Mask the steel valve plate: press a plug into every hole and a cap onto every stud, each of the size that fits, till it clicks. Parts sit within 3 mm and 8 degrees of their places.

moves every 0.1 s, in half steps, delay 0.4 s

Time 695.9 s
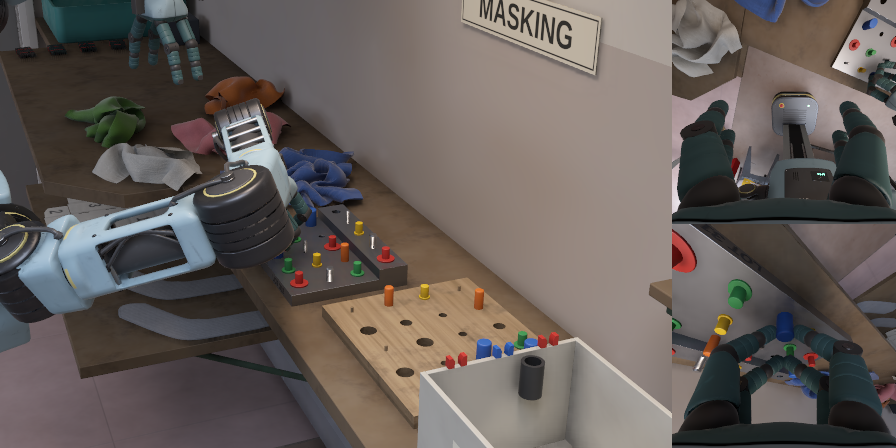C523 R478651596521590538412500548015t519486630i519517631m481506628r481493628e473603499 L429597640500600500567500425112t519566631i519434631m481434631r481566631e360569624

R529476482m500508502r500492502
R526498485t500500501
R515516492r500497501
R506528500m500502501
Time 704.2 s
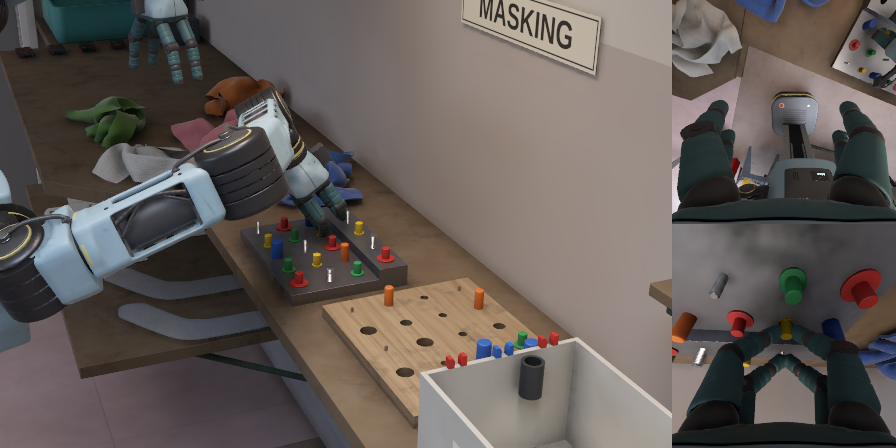C523 R497653614545586522455500589005t518492630i519513630m481505630r481496630e470600525 L429596640500600500567500425112t519566631i519434631m481434631r481566631e360569624

R498490499
R498490499
hold
hold
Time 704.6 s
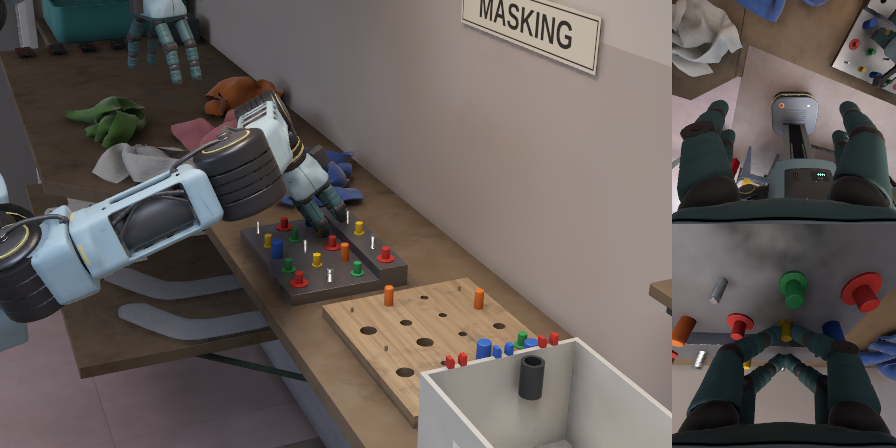C523 R497654613544587523455500589005t518492630i519513630m481505630r481496630e470600525 L429597640500600500567500425112t519566631i519434631m481434631r481566631e360569624

hold
hold
R497496500t500513493i500479490m500481489r500519488
R497498500t499500500i500499500m500501500r500501500
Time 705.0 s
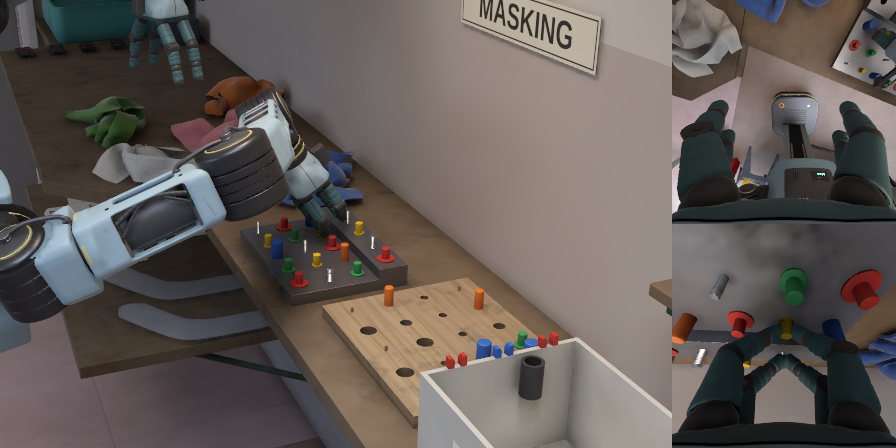C523 R497653614545587522455500589005t519492630i519513630m481505630r481496630e470600525 L430597641500600500567500425112t519566631i519434631m481434631r481566631e360569624

Rt500498500i500502500m500502500r500498500
R498494499t500496500i500504500m500504500r500496500
R500478497t500490500i500510500m500511500r500486500
R502462489t500487500i500512500m500512501r500486500
R516452463499502502500t500491501i500507500m500511501r500488501
R532454435499504502500i500501500r500493500
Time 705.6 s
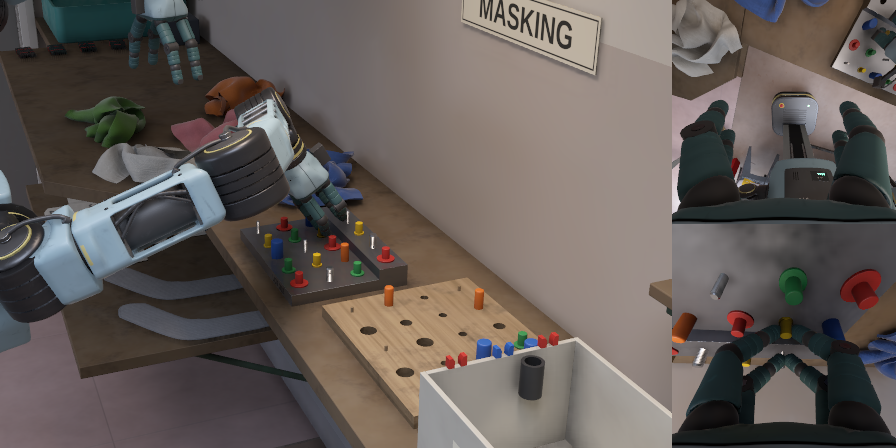C523 R497653614545586523455500589010t519489631i519515631m481508630r481494631e470600525 L429597640500600500567500425112t519566631i519434631m481434631r481566631e360569624

R547466409499506502500i500497500
R555480391499506502500m500502500r500498500e511504409
R560490382499506502500e509512402
R561496381500506503500e503514402
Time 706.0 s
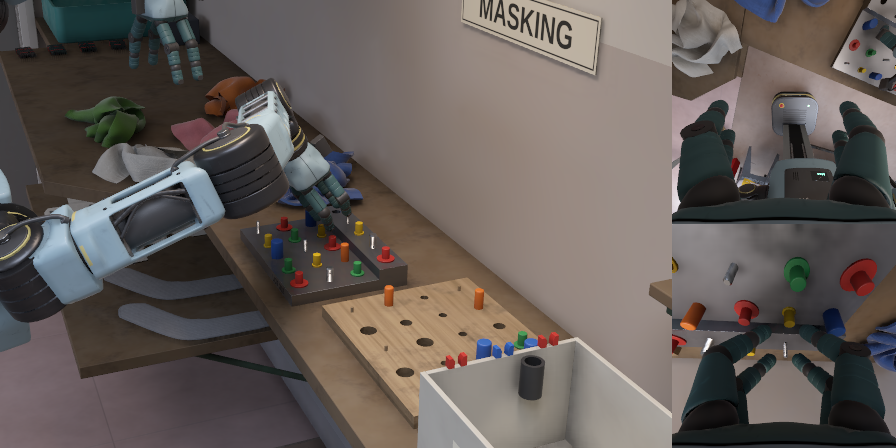C523 R498648612545587522455500589030t519478631i519525631m481518631r481482631e470598523 L429597641500600500567500425112t519566631i519434631m481434631r481566631e360569624

R561498381497506503500
R560500382497506503500
R561500381497508503500
R561500381499508502500
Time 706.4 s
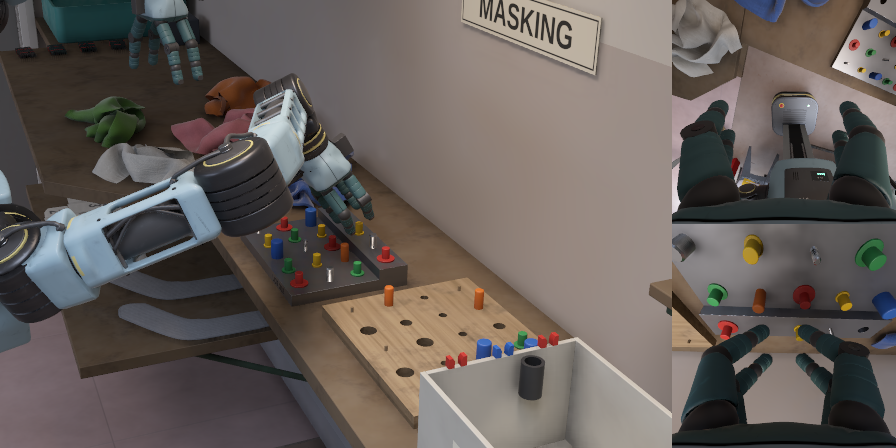C523 R508644593545587521458500591029t519477631i519522631m481522631r481478631e472599504 L430597640500600500567500425112t519566631i519434631m481434631r481566631e360569624

R561498381499508502500
R560498382499506502500
R560498382499506502500
R560498382499506502500
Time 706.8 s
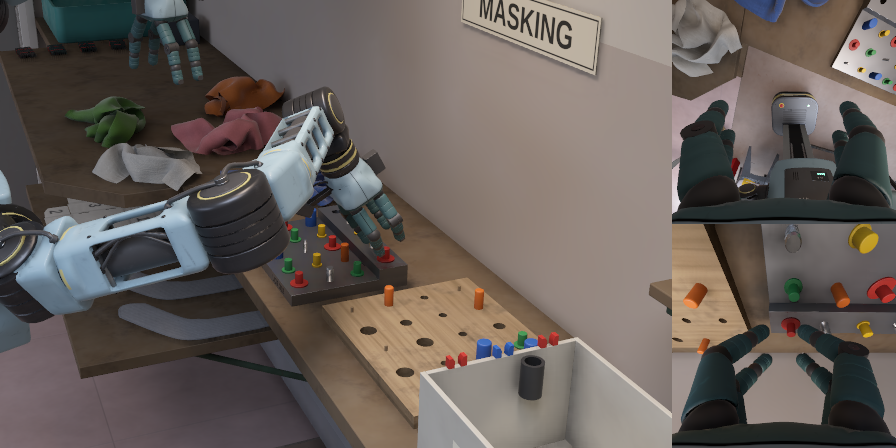C523 R518644574544588519462499592028t519478631i519522631m481522631r481478631e471604489 L430597640500600500567500425112t519566631i519434631m481434631r481566631e360569624

R561500381496508502500
R561498381496508502500
R561498381496508502500
R558498384499508502500
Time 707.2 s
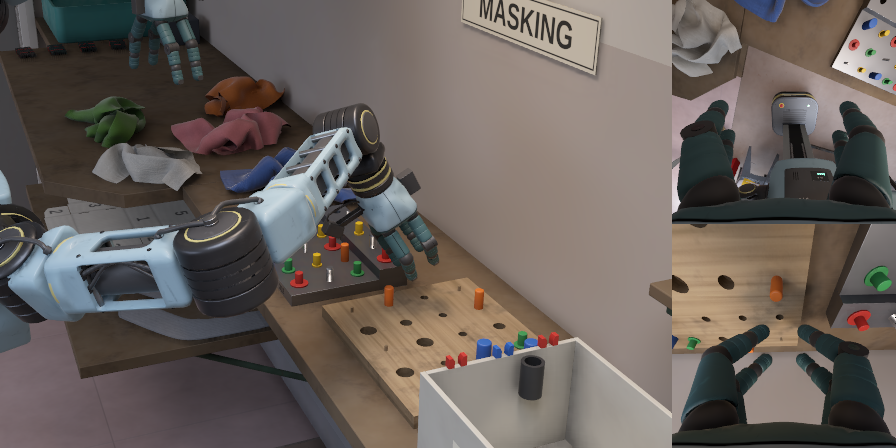C523 R529644554543589517464499593028t519478631i519522631m481522631r481478631e468610477 L430597640500600500567500425112t519566631i519434631m481434631r481566631e360569624

R556500390
R548502402499506502500e489502485
R537508426e495504490
R524510452e498504496
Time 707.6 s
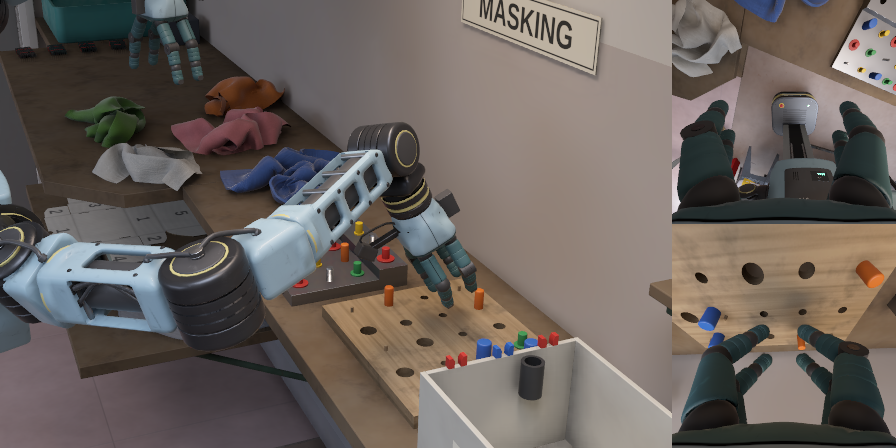C523 R539644534542589515468500595028t519478631i519522631m481522631r481478631e466614471 L430597640500600500567500425112t519566631i519434631m481434631r481566631e360569624

R511510475e500504497
Re498500499
hold
hold
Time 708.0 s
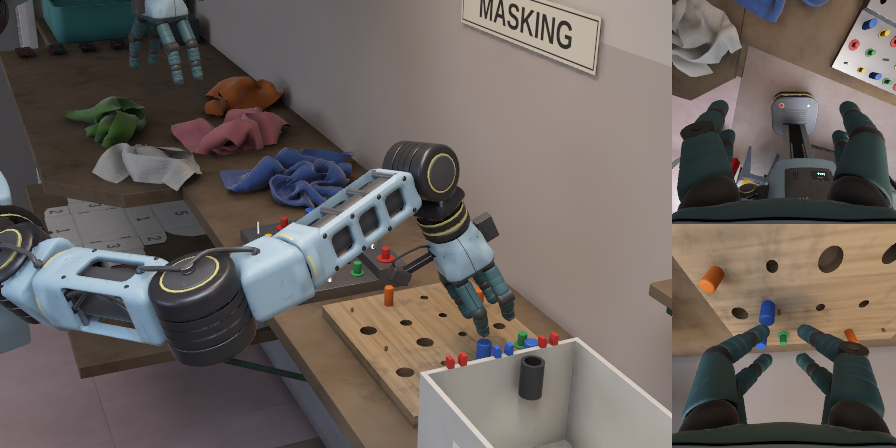C523 R548645519541590513471499596028t519478631i519522631m481522631r481478631e464616469 L430597640500600500567500425112t519566631i519434631m481434631r481566631e360569624

R497496500
hold
R497506500t500506500i500495500m500495500r500505500
R497520500
